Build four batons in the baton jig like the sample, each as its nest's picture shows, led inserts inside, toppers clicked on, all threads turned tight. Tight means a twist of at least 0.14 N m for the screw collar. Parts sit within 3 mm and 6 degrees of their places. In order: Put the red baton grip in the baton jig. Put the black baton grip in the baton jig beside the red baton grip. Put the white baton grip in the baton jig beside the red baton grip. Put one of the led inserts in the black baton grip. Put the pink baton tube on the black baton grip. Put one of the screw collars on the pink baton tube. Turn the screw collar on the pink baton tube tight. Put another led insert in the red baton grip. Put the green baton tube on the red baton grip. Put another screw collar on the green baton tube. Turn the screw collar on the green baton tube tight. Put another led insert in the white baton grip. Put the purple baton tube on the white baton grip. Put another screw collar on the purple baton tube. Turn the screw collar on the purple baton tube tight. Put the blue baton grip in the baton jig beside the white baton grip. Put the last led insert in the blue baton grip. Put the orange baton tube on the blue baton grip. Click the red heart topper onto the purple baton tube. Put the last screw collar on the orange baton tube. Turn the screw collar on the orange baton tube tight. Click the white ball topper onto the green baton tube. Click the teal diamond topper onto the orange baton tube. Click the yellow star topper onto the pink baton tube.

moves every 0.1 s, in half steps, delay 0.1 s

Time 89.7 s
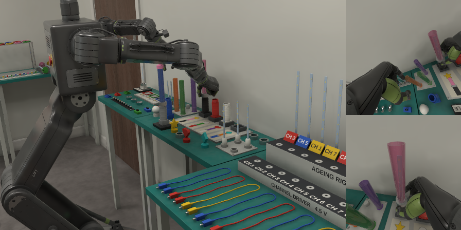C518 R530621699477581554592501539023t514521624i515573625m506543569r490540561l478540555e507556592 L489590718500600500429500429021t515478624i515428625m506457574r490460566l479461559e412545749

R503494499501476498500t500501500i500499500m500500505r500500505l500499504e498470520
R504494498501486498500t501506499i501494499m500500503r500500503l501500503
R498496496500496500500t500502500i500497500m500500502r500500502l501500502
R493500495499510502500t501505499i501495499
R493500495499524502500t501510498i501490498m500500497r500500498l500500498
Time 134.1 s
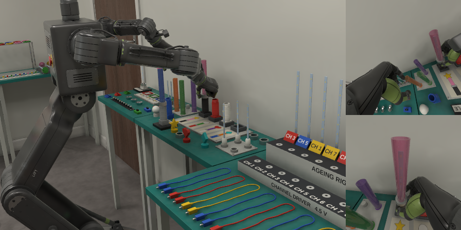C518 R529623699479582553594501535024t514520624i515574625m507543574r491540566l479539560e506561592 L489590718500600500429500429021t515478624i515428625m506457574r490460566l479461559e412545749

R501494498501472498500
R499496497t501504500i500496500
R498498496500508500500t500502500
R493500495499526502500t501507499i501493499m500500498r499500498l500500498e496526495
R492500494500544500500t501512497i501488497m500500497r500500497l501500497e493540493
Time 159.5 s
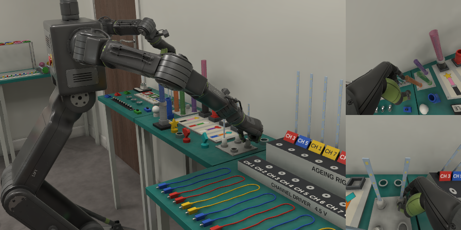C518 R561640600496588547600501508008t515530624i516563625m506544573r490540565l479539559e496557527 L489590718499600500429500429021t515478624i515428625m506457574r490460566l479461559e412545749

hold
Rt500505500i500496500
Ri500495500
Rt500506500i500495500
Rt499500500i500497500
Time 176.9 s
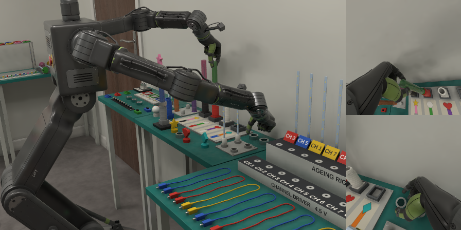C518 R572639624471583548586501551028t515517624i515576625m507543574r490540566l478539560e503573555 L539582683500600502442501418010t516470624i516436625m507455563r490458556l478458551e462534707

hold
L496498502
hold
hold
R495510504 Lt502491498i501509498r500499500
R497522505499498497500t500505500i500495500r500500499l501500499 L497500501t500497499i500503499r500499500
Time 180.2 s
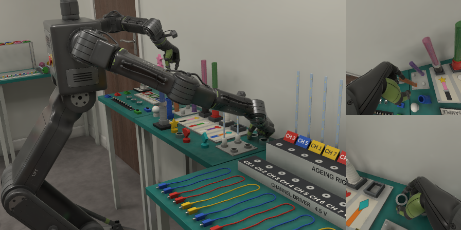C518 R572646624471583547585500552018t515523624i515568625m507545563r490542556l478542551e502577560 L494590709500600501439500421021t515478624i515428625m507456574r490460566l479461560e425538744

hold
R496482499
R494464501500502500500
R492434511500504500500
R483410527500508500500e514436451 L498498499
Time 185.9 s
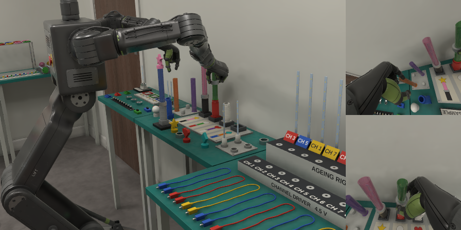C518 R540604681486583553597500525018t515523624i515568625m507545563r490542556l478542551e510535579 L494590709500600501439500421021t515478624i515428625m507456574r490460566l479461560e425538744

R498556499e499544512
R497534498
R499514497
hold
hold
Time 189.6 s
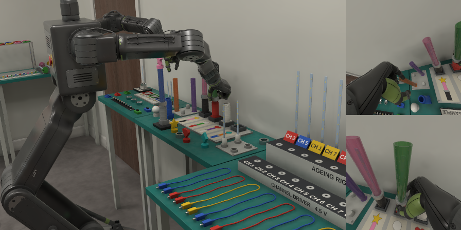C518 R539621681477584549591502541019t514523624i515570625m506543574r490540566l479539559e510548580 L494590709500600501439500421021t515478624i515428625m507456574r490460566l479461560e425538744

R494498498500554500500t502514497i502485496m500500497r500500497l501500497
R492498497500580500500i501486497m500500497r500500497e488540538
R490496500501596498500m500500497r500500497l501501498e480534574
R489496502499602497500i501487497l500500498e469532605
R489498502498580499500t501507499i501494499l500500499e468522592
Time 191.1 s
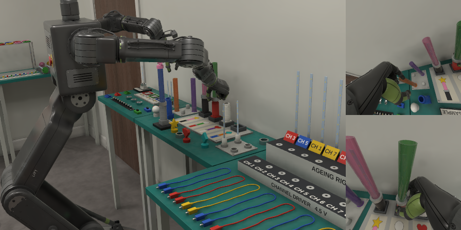C518 R539622681480584550594502535023t515520624i516573626m506543572r491540563l479539557e510551579 L494590709500600501439500421021t515478624i515428625m507456574r490460566l479461560e425538744

R502494497501484498500t501508499i501492499m500501500r500501500l500501500
R498498496500502500500t501513498i501487497m500500497r500500497l501500497
R495498497499520502500t501515497i501485496r500500497l501501497
R493500495500532500500m500500497r500500497
R495498497501534498500m500500497r500500497l501501498
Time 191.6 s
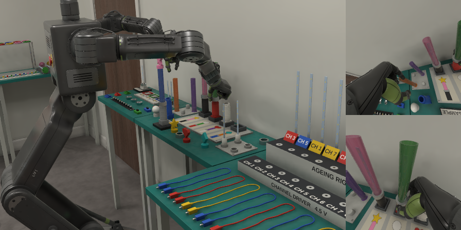C518 R540621681476584548590502543018t515524624i515569625m506543571r490540563l479539557e510548580 L494590709500600501439500421021t515478624i515428625m507456574r490460566l479461560e425538744

R495498497500548500500t502514497m500500497l500500498
R494498498500574500500m500500497r500500497l500500498e489540529
R490498500500592500500m500500497l500500498
R489498502501602498500m500500497r500501497l500501498e472532600
R489498502499590497500t500509498i501492498m500500499r500500499l500500499e466522605
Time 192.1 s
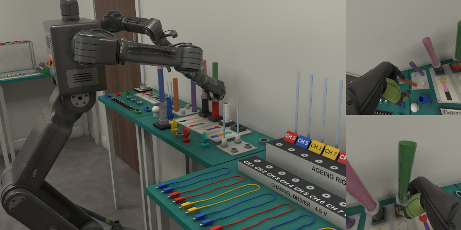C518 R539621681501584554600501496017t515524624i515569625m506543567r490540559l479540554e508559585 L494590709500600501439500421021t515478624i515428625m507456574r490460566l479461560e425537744

R492496502498554499500t500501500i500499500m500500501r500500501l500500501
R497498498499504502500t500498500i500502500m500500502
R505498493500450500500t500496500i500503500
R508498491500414500500e532476405
R509498494500400500500t500498500m500500501r500500501l500500501e527468409
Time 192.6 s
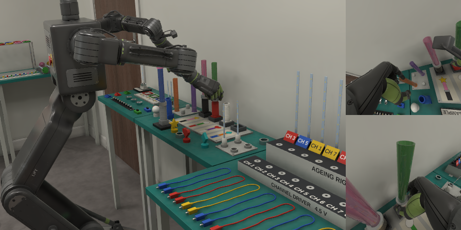C518 R539621682520584550592501462021t515522624i514572625m506543567r490540559l478540554e505562593 L494590710500600501439500421021t515478624i515428625m507456574r490460566l479461560e426537744

R506498499500406500500e517462437
R503496499502428501500m500500502r500500502
R500494500502448501500i500501500m500500504r500500502l500500502
R500496500500458500500m500500505r500500504
R502496501501466498500t500505500i500496500m500500505r500500505l501499504
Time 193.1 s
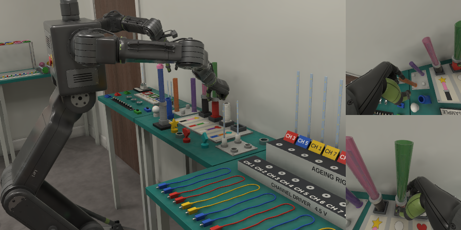C518 R540622681483584551596502529024t515520624i514573625m506543568r490540561l478540555e510553579 L494590709500600501439500421021t515478624i515428625m507456574r490460566l479461560e425538744

R503494499503480499500e500464522
R499496497500496500500t500505500
R495498497500514500500t501503499i501497499
R493500495500528500500t501508498i502491498m500501498r500500497l500500498e499546480
R495498497500534500500t501513497i502486497m500500497
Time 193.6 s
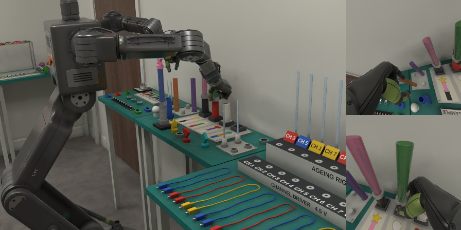C518 R540621681475584548590501544019t515523624i515572625m506543574r490540566l479539559e510548580 L494590709500600501439500421021t515478624i515428625m507456574r490460566l479461560e425537744

R495498497500542500500m500500497r500500497l501500497
R492498497500566500500t502513497i501487497m500500497r500500497
R490498500501592498500m500500497r500500497l501501498e483540559
R489496502499604497500t503514497m500500497r500500497l500500498e474532597
R489496502498596499500t502509498i501491498e466526608
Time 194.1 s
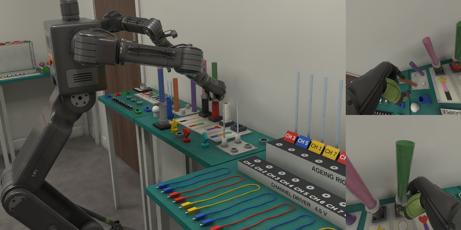C518 R539622681498584554600502501017t514524624i515570625m506543570r490540562l479539556e508560584 L494590709500600501439500421021t515478624i515428625m507456574r490460566l479461560e425537744

R492498502500562500500t500503500i500497500m500500501r500500501l500500501
R496498499500526500500t499499500i500501500m500500502
Rt500497500i500503500
R499498494
hold
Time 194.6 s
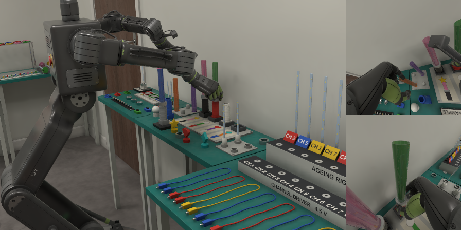C518 R539621681529584546584501446020t513522624i515572625m506543569r491540562l479540556e503564599 L494590709500600501439500421021t515478624i515428625m507456574r490460566l479461560e426538744

Ri501500500
Ri500499500
hold
Rt501499500i500501500m500500502r500500502l500500501
R501498496500474500500m500500503l500500502
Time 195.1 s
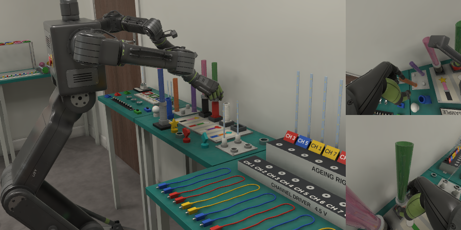C518 R539621681529584546584501446022t514521624i515573625m506543569r491540562l479540556e503564599 L494590709500600501439500421021t515478624i515428625m507456574r490460566l479461560e425538744

R505498496500434500500m500500504r500500502e528482425
R509498494500406500500r500500502l500500502
R509498494500396500500e524468412
R505498496502410501500r500500502e516462443
R504494498503436499500l500500501
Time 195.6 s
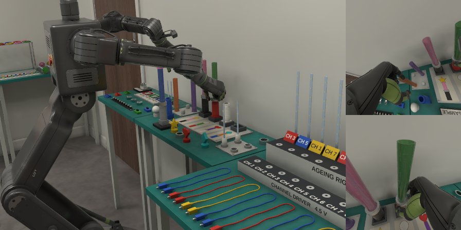C518 R539622681497585553600501504024t515520624i515574625m506543574r491540565l479540558e508559581 L494590709500600501439500421021t515478624i515428625m507456574r490460566l479461560e426537744

R502494501503454499500
R500496500502460501500t500503500i499497500
R500496500500472500500t500504500i499496500e501458520
R501494498501486498500i500496500
R497498498500506500500t501500500i500499500
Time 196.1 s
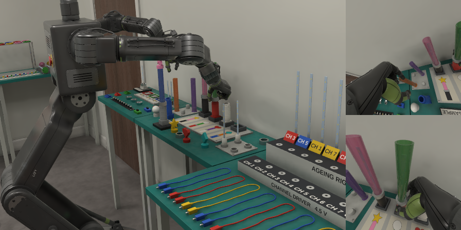C518 R539622681474584548589502545022t515521624i515573625m506543574r491540566l478540559e510549580 L494590709500600501439500421021t515478624i515428625m507456574r490460566l479461560e425537744

R495500497500524500500t501505499i501494499m500500499r499500499l500500499
R493498495500534500500t501511498i501489498m500500497r500500497l500500497e498532489
R496498495500540500500t501513498i502487497m500500497r500500497l501500497e497530498
R494498498500558500500m500500497r500500497
R491498499500582500500t502513497i502486496m500500497r500500497l501501498e487542547
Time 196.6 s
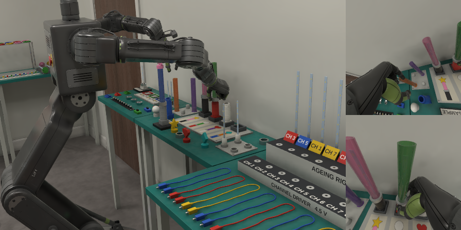C518 R539621681482584551595501531017t514524624i515570625m507543572r490540564l478540557e510554578 L494590709500600501439500421021t515478624i515428625m507456574r490460566l479461560e425537744

R490496500501598498500i501486497m500500497r500500497l500500498e479534580
R489496502499604497500t502512497i501487497m500500497l500500498e466530608
R492498502498576499500t501505499i501494499m500500499r499500500l501500500e468524592
R493498500498536499500t500499500i501500500m500500502r500500502l500500502
R501498496500482500500t500497500i501503500
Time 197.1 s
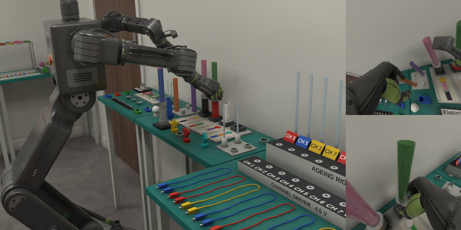C518 R539621682526584547587501451017t515524624i515570625m507543567r490540560l479540554e504563597 L494590709500600501439500421021t515478624i515428625m507456574r490460566l479461560e425537744

R507498493499432502500i500503500l500500501e529480427
R511498491500406500500e532468401
R506498495500400500500t500499500e524464417
R501498498500414500500t500499500e514466449
R502496501502436501500m500500501
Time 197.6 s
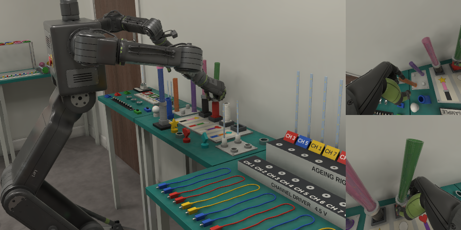C518 R540622681497584553600501504022t515521624i516573625m507543569r490540562l479540556e509558581 L494590709500600501439501421021t515478624i515428625m507456574r490460566l479461560e426538744

R502496501502452501500t500499500m500500503r500500502l500500502
R501496498502460501500t500503500i499497500m500500505r500500504l500499504
R501494498501472498500t500504500i499496500l500499503
R501494498501486498500
R496498499500506500500t500503500i500496499
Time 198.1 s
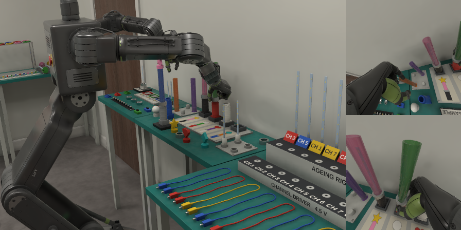C518 R540621681474584548588501547019t515523624i515571625m507543574r490540566l479539559e510548580 L494590709500600501439500421021t515478624i515428625m507456574r490460566l479461560e425537744

R495500497500524500500t501508499i501491498m500500498r500500498l500501498
R493498495500532500500t501513497i502486497m500500497r500500497l501500497
R495498497500536500500m500500497l501501497
R494500498500558500500t502514497i502486497m500500497r500500497l501501498
R491498499500584500500m500500497r500500497l500500498e486542544
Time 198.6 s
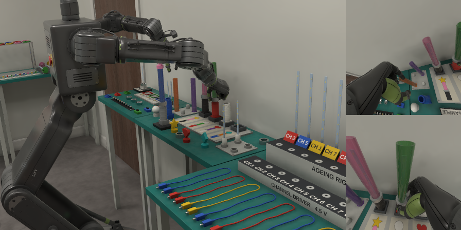C518 R539622681483584552596501529017t514525624i515569625m507543572r491540564l479539557e509555578 L494590709500600501439500421021t515478624i515428625m507456574r490460566l479461560e425537744

R491496499500600500500m500500497l500500498e479534583
R489498502499604497500t501512497i501488497m500500497r500500498e466530608
R489498502499576497500t501506499i501494499m500500499r500500499
R493496500498536499500t500499500i500501500m500500502r500500501l500500501
R502498494499482502500t500497500i500503500
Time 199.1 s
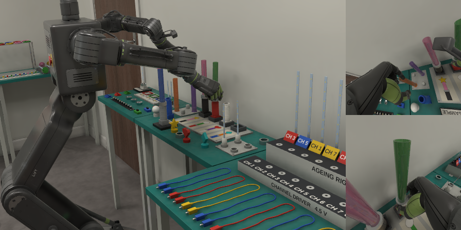C518 R539621682526584548587500451017t514524624i515569625m507543567r491540560l479540554e503564597 L494590709500600501439500421021t515478624i515428625m507456574r490460566l479461560e425537744

R507498493500432500500t500496500i500504500e529482427
R510498492500406500500e531470402
R506500495499396502500e524466417
R504498498500410500500e515464447
R503494499503436499500t501500500m500500502r500500502l500500502
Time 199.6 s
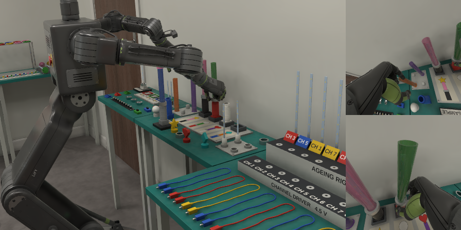C518 R539622681496585553600502505023t514520624i516574626m507543570r491540562l479540555e508559581 L494590709500600501439501421021t515478624i515428625m507456574r490460566l479461560e426537744

R502494501502452501500m500500503r500500503l501499503
R502496501502460501500t501505500i500495500m499500504r499501504l500499504
R502494501501474498500i499495500
hold
R495498497500512500500t500503500i500495499
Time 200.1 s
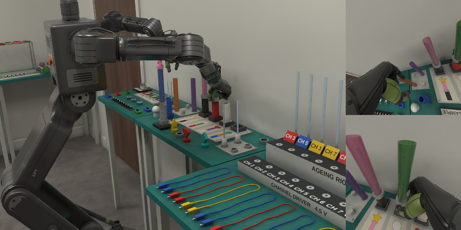C518 R540622681474584548589501546020t515522624i516572626m506543573r490540565l479539559e510549580 L494590709500600501439500421021t515478624i515428625m507456574r490460566l479461560e425537744

R493498495500528500500t500508498i501490497m500500498r500500497l501500498
R493498495500536500500t501513497i502486496m501500497
R495500497500548500500m501500497r500500497l501501497
R492498497500572500500t502514497i502487497m500500497r500500497l501500497e489542529
R491498499501594498500m500500497l501500498e483536566
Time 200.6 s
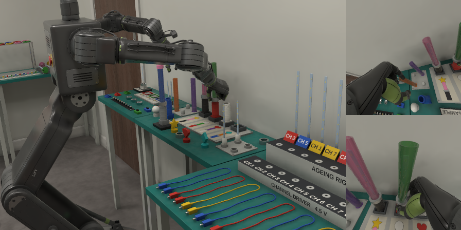C518 R539622681486584552597501523017t515524624i515569625m507543571r490540563l479539557e509557578 L494590709500600501439500421021t515478624i515428625m507456574r490460566l479461560e425537744

R490498500501604498500m500500497r500500497l500500498e473532598
R489496502500594500500t501509498i501491498m500500499r500500499e466528605
R492496502498558499500t500502500i500498500m500500501r500500501l500500501
R497498498498522499500t500498500i500501500m500500502
Rt500497500i500503500
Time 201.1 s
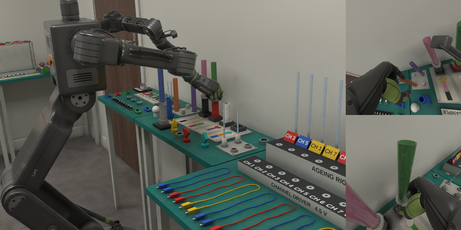C518 R539621682526584547587501450017t515524624i516569625m507543568r490540560l479540555e503564598 L494590709500600501439500421021t515478624i515428625m507456574r490460566l479461560e425538744

hold
R498498499500500500500
hold
Rt500499500
Rm500500502r500500501l500500501
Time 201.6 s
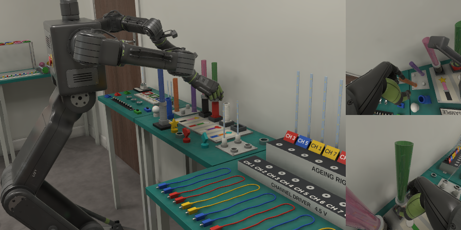C518 R539621681529584546584500446022t515521624i516572625m507543570r490540562l479539556e502564599 L494590709500600501439500421021t515478624i515428625m507456574r490460566l479461560e425537744

R501498496500474500500i499501500m500500503r500500502l500500502
R506500495500434500500m500500503r500500502e529482420
R510500492500406500500r500500502l500500502e532474401
R507500493501396503500i500501500m500501502r500500502e526464411
R505496496502410501500e516464443
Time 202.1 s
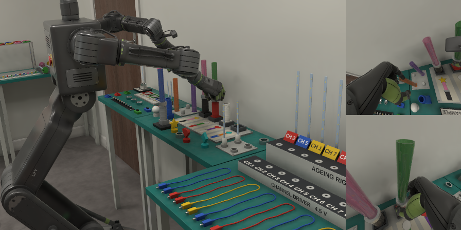C518 R539622681508585553599501485023t515520624i515573625m507543573r490540564l478539558e507561586 L494590709500600501439500421021t515478624i515428625m507456574r490460566l479461560e426537744

R504492498503436499500r500500501l501500501
R500496500500452500500
R502498501500458500500t500504500i500496500
R503494499503472499500t500505500i500495500
hold
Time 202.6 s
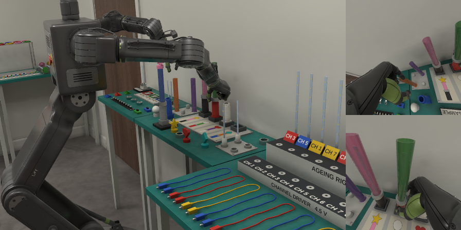C518 R539622681475584548590502544023t515520624i515574625m507544574r490540566l479539560e510551579 L494590709500600501439500421021t515478624i515428625m507456574r490460566l479461560e425537744

R496498495500510500500
R493498495500526500500t501507498i501492498m500500498r500500498l500500498
R494498498500534500500t502512497i502487497m500500497r500500497
R494500498500546500500t502513497i502486497m500500497r500500497l501500497e495534504
R492498497500570500500t502513497m500500497r500500497
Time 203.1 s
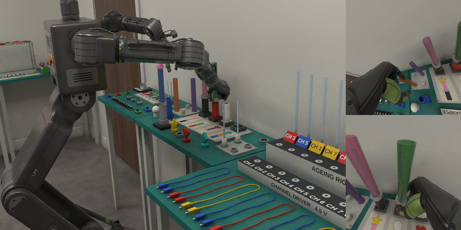C518 R539622681481584551594501534018t514524624i515570625m507544572r490540564l479539558e509555578 L494590709500600501439500421021t515478624i515428625m507456574r490460566l479461560e425537744

R491496499500592500500m500500497r500500497l501500498e484536557
R490496500500604500500m500500497r500500497l500500498e474530597
R489496502499596497500t501509498i501491498
R492498502498562499500t500503500i500497500m500500501r500500501l500500501
R497500498498516499500t500498500i500501500m500500502
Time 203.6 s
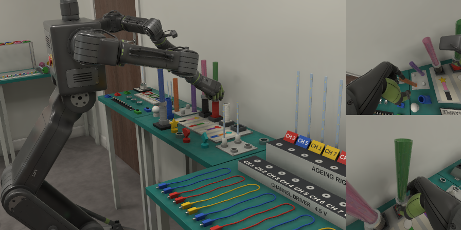C518 R539622681523584549590501456018t515524624i516570625m507544568r490540560l479539555e504564594 L494590709500600501439500421021t515478624i515428625m507456574r490460566l479461560e425537744

R503500495500462500500t500497500i500503500
R507498493499420502500e532474412
R509498494499398502500e530464404
R505500496502398501500e521460424
R504496498502422501500
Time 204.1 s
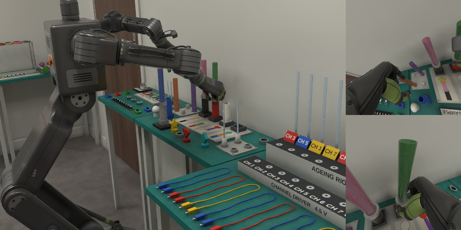C518 R540622681502585553600501494023t514521624i516573625m507544570r490540562l479539556e508560583 L494590709500600501439500421021t515478624i515428625m507456574r490460566l479461560e426538744

R503494499502446501500t501499500i500501500m500500502r500500502l500500502
R502496501500456500500m500500503 L497498501
R502494501501464498500t500501500i499498499m500500504r500500504l500500503
R503492499503480499500t500506500i500493499m500500501r500501502l500500501
R498496496500498500500t500504500i500496500m500500501r500500502l500500501
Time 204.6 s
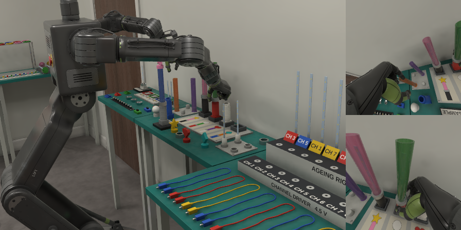C518 R540622681475584548590502543024t515520624i516574625m507544572r490540564l479539558e510550580 L494590709500600501439500421021t515478624i515428625m507456574r490460566l479461560e425537744

R493500495500518500500t500499500i500501500
R493500495500534500500t500504499i500496499r499500500
R495500497500540500500t501509498i501490498m500500497r500500497l500500498
R494498498500560500500t501513497i501487497l501500497
R491498499501584498500m500500497r500500497e486544544
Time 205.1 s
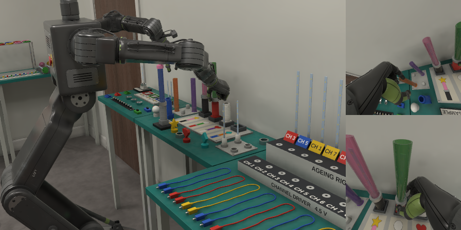C518 R539622681483584551596502529018t515524624i515570625m507544573r490540565l478539559e509555578 L494590709500600501439500421021t515478624i515428625m507456574r490460566l479461560e425537744

R490496500501600498500t502513498m500500497r500500497l501501498e479536580
R489496502499604497500t502511498l500500498e467530611
R489498502498578499500t501505499i501495499m500500499r500500499l500500499
R493498500498538499500t500499500i501500500m500500502r500500502l500499501
R502498494500482500500t500498500i500502500r500500502
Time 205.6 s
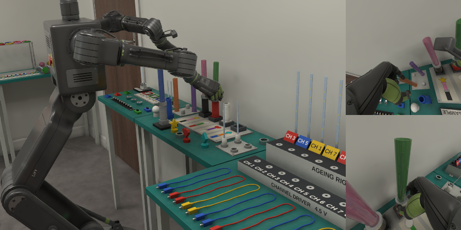C518 R539622681526584547587501451018t515524624i515570625m507544568r490540561l479540555e503565596 L494590710500600501439500421021t515478624i515428625m507456574r490460566l479461560e425537744

R507498493500432500500e529480423
R510498492500404500500e531472402
R507500497499396502500e523466418
R504496498499412502500
R503494499502438501500
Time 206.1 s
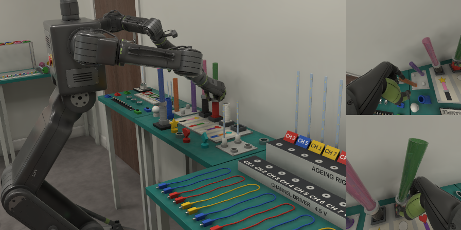C518 R540622681501584554600501496021t515522624i515572625m507544571r490540563l479539556e508560581 L494590709500600501439501421021t515478624i515428625m507456574r490460566l479461560e426537744

R502496501503452499500e506462499
R502496501503460499500t500503501i500497501m499500504r500501503l500500503e503462509
R503494499503474499500
R499496497t500501500i500501500
R495498497498510499500t501505499i501496499m500500499
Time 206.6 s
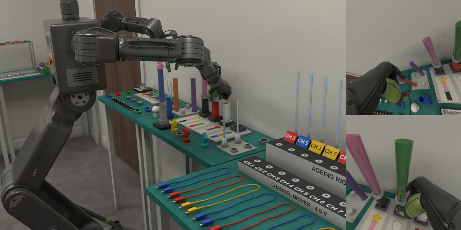C518 R540622681473584548588501547019t515523625i515571626m506544574r491540565l479539559e510551579 L494590709500600501439500421021t515478624i515428625m507456574r490460566l479461560e425537744

R493500495497528501500t501510497i501490497m500500497r500500497l500500498
R495498497500538500500t501513497i501486497l501500497
R494498498500550500500m500500497e494536505
R491498499500576500500t502513497i502487497m500500497r499500497l501501497
R488496499501596498500m500500497e482540568
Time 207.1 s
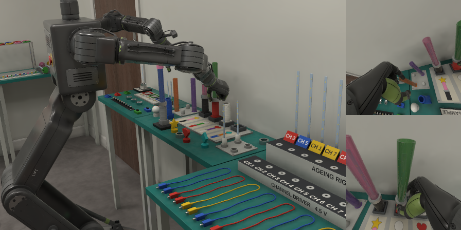C518 R540622681484584551596502528017t515525624i515570625m506544571r491540563l479539557e509557578 L494590709500600501439500421021t515478624i515428625m507456574r490460566l479461560e425537744

R490496500501604498500m500500497r500500497l500500498e473530603
R491496503499590497500t501508498i500492498m500500499r500500499
R493498500498554499500t500501500i500499500m500500501r500500501l500500501
R497498498500520500500t500498500i500502500m500500502
Rt500497500i500503500
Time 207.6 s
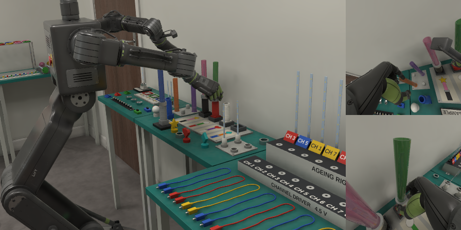C518 R539622681528584546585500448018t514524624i515570625m506544568r490540560l479540554e503565597 L494590710500600501439500421021t515478624i515428625m507456574r490460566l479461560e425537744

hold
hold
hold
hold
Rt500499500m500500501r500500501
